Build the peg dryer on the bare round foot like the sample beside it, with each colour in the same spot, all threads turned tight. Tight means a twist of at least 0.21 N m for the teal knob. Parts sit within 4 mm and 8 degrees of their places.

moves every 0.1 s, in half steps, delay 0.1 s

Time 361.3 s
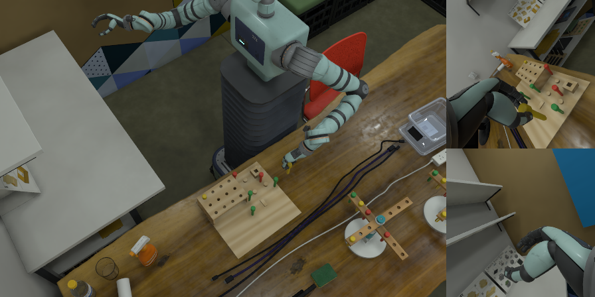C561 R363813570419522446442485580042t513512604i518567605m503567605e436854626 L562895451499600500589500545014t513475604i517448605m503449605e629851515

L622470452499452498500e515470534
L622470452499452498500e499496531
L622468452498452499500e483522522
L622468454498450499500e489514509
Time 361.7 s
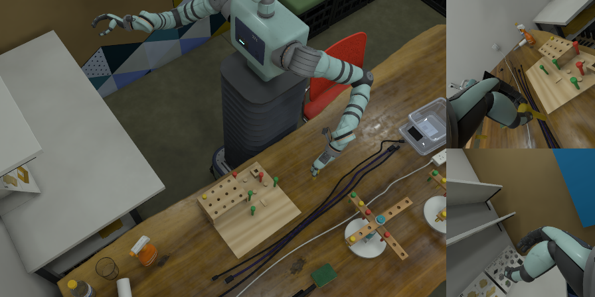C561 R363813570419522446442485580042t513512604i518567605m503567605e436854626 L588889440500600501569500573014t513475604i517448605m503449605e632845522

L624470455501448498500e495508496
L624468455501446498500e496510486
L623468457499444498500e504500480
L624468459499444498500e513486477
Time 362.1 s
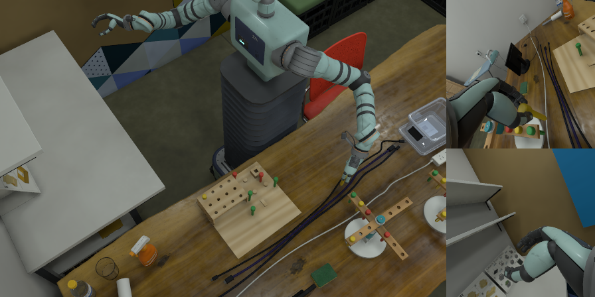C561 R363813570419522446442485580042t513512604i518567605m503567605e436853626 L614882430499600501537500593013t513475604i517448605m503449605e631848522

L624466459499444498500e515478469
L624466461501444498500e516474461
L624466461501444498500e515472454
L622466461499444498500e515472448
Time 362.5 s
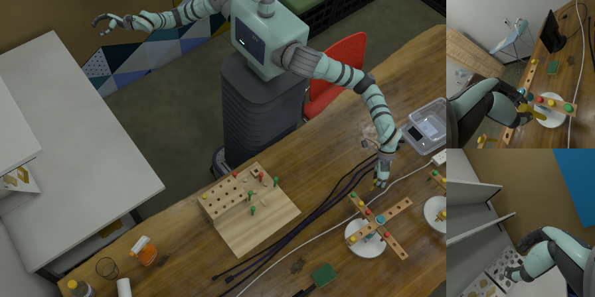C561 R363813570419522446442485580042t513512604i518567605m503567605e436853626 L641876421499600501496499600013t513475604i517448605m503449605e634843515

L622466461499444498500e513470441
L608482465499450498500t500490498
L583510472499460496500
L554532485499474496500
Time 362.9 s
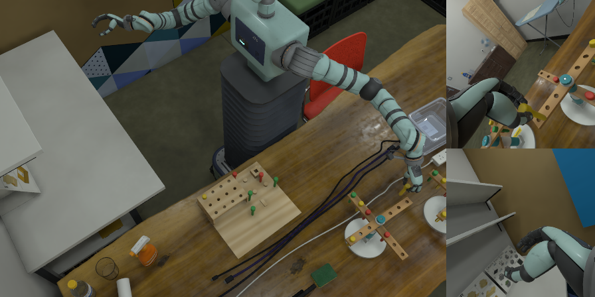C561 R363813569419522446442485580042t513512604i518567605m503567605e436854626 L668871411499600501455499589014t513475604i517448605m503449605e636837500

L527544493
L509536498
L501514502
hold
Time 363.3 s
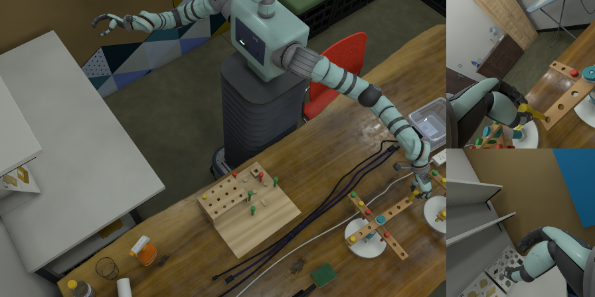C561 R363813569419522446442485580042t513512604i518567605m503567605e436854626 L674879409500600500448500586014t512475605i517449605m503449605e634839497

hold
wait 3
L498496501
hold
L498496501
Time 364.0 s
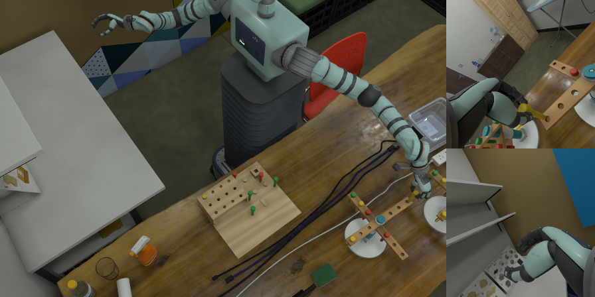C561 R363813569419522446442485580042t513512604i518567605m503567605e436854626 L674879410500600500448500586014t512475605i517449605m503449605e634839498

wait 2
L497502503499498502500
L494506505499498504500
L495510503t500489497
L498516501
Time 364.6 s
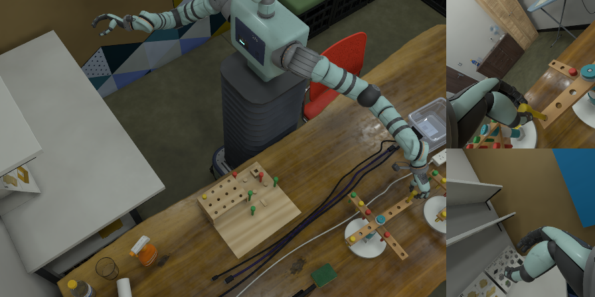C561 R363813569419522446442485580042t513512604i518567605m503567605e436854626 L673880410498600500447499585014t512475605i517449605m503449605e634840498

L499530502
L499542502
L500554500
L498558499
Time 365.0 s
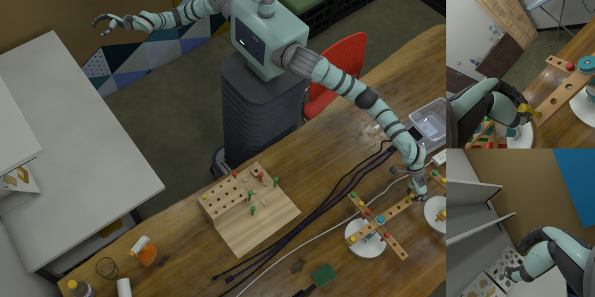C561 R363813569419522446442485580042t513512604i518567605m503567605e436854626 L673890410498600500447499585014t512475605i517449605m503448605e631844497

L498544499
L499528502
L499512502
hold
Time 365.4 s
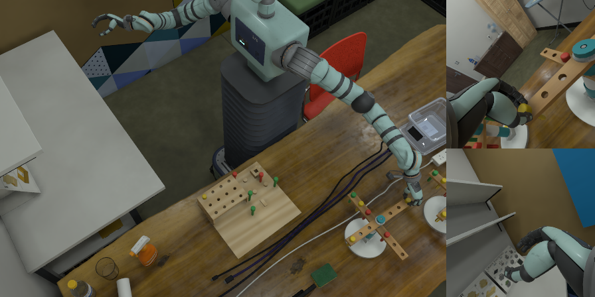C561 R363813569419522446442485580042t513512604i518567605m503567605e436854626 L673898410498600500447499585014t512475605i517449605m503448605e630847496

hold
hold
Lt501492497i500505498m501503499
Lt500497500i500502500m500501500
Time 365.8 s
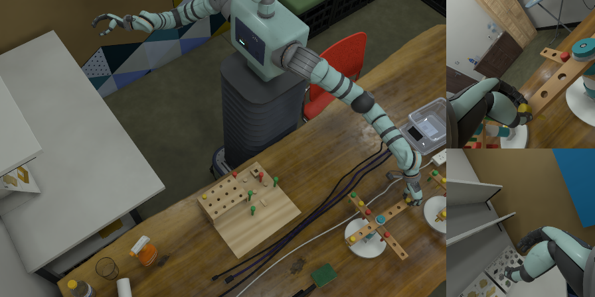C561 R363813569419522446442485580042t513512604i518567605m503567605e436854626 L673898410498600500447499585014t512475605i517449605m503448605e629847495

Lt500501500i500499500m500499500
Lt500501500i500498500m500499500
Lt500502500i500498500m500498500
Lt500502500i500497500m500497500
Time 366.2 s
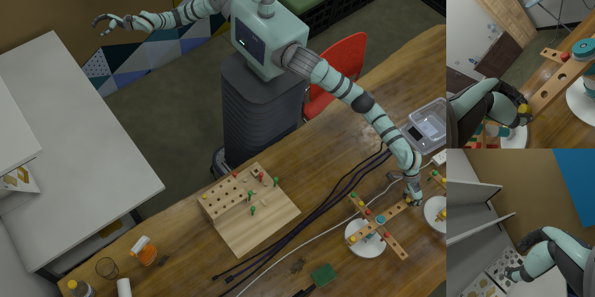C561 R363813569419522446442485580042t513512604i518567605m503567605e436854626 L673898410498600500447499585017t512477605i518447605m503447606e629847495

Lt500505500i500495500m500494500
Lt501506500i500493500m500493500
hold
Lt501502500
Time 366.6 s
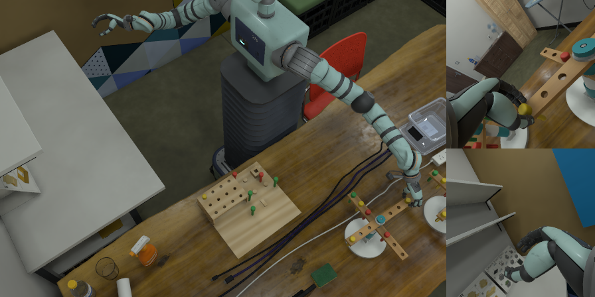C561 R363813569419522446442485580042t513512604i518567605m503567605e436854626 L673898410498600500447499585028t512481605i518441605m503441606e629847495

hold
hold
L499492502
L499466502
L493444502498502499500
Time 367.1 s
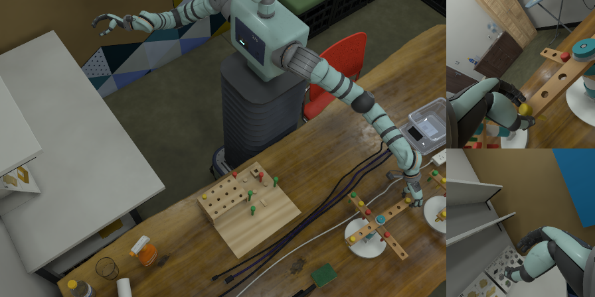C561 R363813569419522446442485580042t513512604i518567605m503567605e436854626 L673897410498600500447499585031t512483605i518439605m503439606e630847496

L465450513500514500500
L432472526500524500500
L404498535500534500500e492524564
L386518540499540502500e483532566
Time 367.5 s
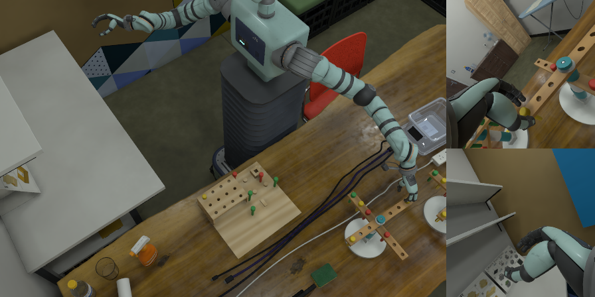C561 R363813569419522446442485580042t513512604i518567605m503567605e436854626 L663889414499600499458500591031t512483605i518439605m503439606e632845503

L378528541499544502500e481530565
L377530543501544502500e481526559
L378530541501544502500
L378530541502544501500
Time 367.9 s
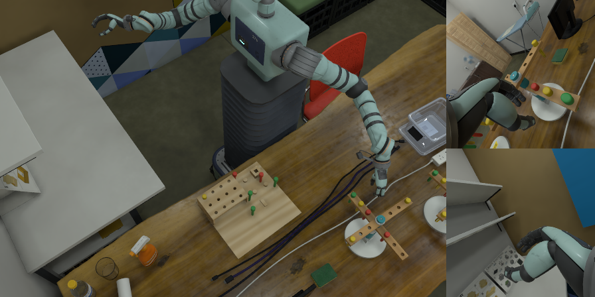C561 R363813570419522446442485580042t513512604i518567605m503567605e436854626 L638895423499600500489500599031t512483605i518439605m503439606e628852517

L377530543502544501500
L378530541499544502500e475520534
L378530541499544502500e473522528
L378530541501544502500e475520522
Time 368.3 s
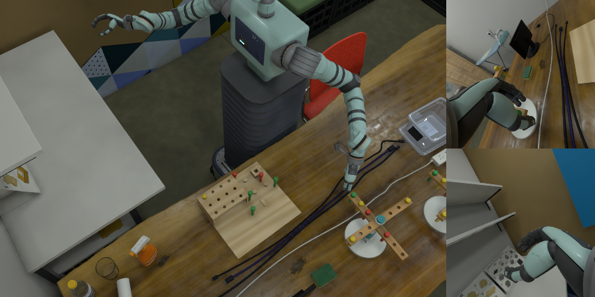C561 R363813570419522446442485580042t513512604i518567605m503567605e436854626 L611902433500600500521500598031t512483605i518439605m503439606e623856527

L378532541501544502500e477520516
L378532541501544502500e476520512
L378530541501546502500
L378528541499544502500e490510493
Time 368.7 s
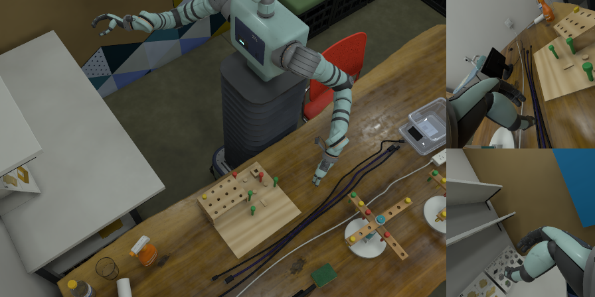C561 R363813570419523446442485580042t513512604i518567605m503567605e436854626 L585909442500600500552500586031t512483605i518439605m503439606e617861531

L378530541500544500500e494510484
L379530542500544500500e486520477
L379530542501544502500e474528476
L379530542501544502500e465534471
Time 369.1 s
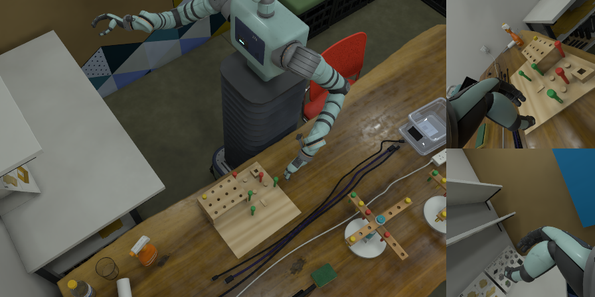C561 R363813570419523446442485580042t513512604i518567605m503567605e436854626 L559916451500600500576500565031t512483605i518439605m503439606e614864528

L380530540500544500500e460534467
L391530537500540500500e460532465
L421526527502528501500e468524474
L456526516502516501500
